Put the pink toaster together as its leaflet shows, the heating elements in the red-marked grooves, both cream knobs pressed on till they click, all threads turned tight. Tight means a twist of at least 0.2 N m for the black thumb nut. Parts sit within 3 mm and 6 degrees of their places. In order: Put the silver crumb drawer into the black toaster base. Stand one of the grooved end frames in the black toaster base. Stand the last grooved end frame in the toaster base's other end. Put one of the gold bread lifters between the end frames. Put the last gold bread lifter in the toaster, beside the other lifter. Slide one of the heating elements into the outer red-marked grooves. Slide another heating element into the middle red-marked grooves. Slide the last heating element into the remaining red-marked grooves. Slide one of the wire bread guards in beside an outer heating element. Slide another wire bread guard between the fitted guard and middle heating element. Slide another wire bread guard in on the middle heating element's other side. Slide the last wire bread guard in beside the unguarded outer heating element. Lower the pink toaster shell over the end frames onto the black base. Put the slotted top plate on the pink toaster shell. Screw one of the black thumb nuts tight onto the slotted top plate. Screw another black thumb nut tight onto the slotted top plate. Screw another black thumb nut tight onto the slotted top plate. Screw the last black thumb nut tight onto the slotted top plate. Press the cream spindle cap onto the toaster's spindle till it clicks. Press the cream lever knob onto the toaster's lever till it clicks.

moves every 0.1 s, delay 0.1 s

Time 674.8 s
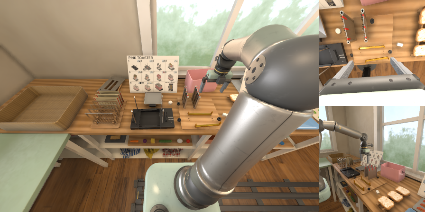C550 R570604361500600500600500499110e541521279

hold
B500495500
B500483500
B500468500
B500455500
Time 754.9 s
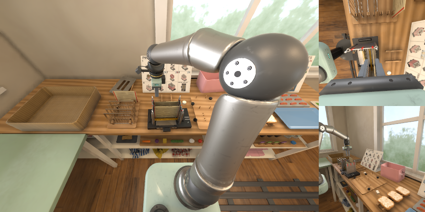C550 R486610364500600500499500600019e533524290

R450516527500501500500
R449516527
R450517528
R451517527
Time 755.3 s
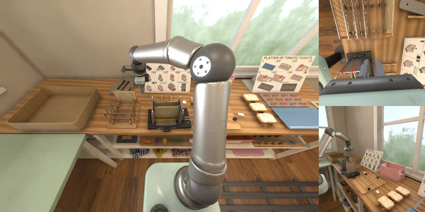C550 R465617376500600499500501600019e523537311

R450516527
R451516527
R454515525501501500500
R461513521
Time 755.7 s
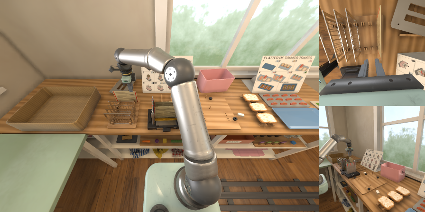C550 R444623388500600499500501600019e507553324

R468510517
R478508513
R486505508
R492502505
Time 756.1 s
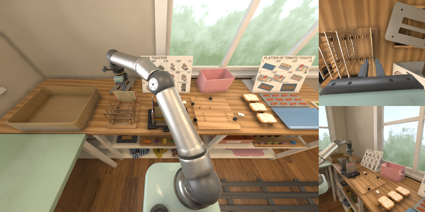C550 R433627393500600500501500600019e496565329

R497501502500500500500
hold
hold
R499505500
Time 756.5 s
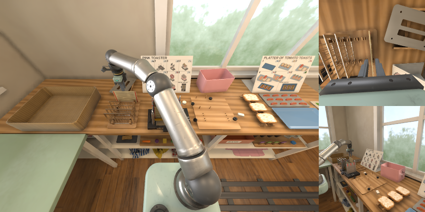C550 R432627394500600500501500600019e495566329

R497512500
R498518499
R499521499
R500518500
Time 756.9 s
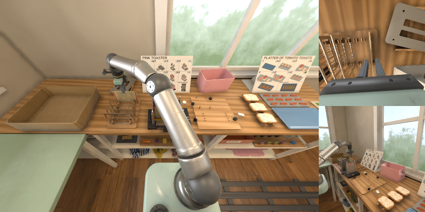C550 R431634394500600500501500600019e494568330

R500512500
R500506500
R500503500
hold
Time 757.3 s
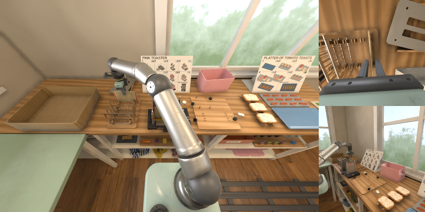C550 R431638394500600500501500600019e495569330

R500500500
R500501500500500500481
hold
hold
hold
